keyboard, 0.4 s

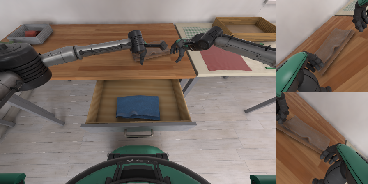R 217 381 499, -6 99 15, -23 -16 96, 53, tips 15 13 124, 21 81 126, 4 81 125, -13 82 121, -28 84 110. L 25 380 481, 3 98 17, -9 17 -98, 53, tips 15 -13 125, 21 -81 125, 4 -81 125, -12 -82 121, -27 -84 109. Base. Head 0 49. Camera 1267, 0 84 55, 100 0 0

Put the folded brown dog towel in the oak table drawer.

R> d56 r1 w34 z2 thumb 0 -1 0 L> d57 r1 w31 i1 z2 thumb 0 1 0 little 0 -1 0
